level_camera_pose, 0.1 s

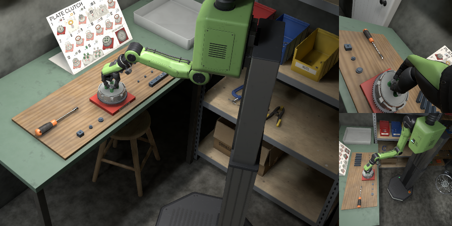R -206 1344 1582, 1 100 4, -98 0 22, 6, tips 14 32 125, 15 62 125, 7 45 76, -10 41 68. Base. Camera 2317, 3 69 73, 100 -4 0
R448836646501600504402500522006t500500500i500500500m500500500r500500500 B500500500

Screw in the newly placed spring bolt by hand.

R448836646501600504402500522013t500496500i500505500m500500499
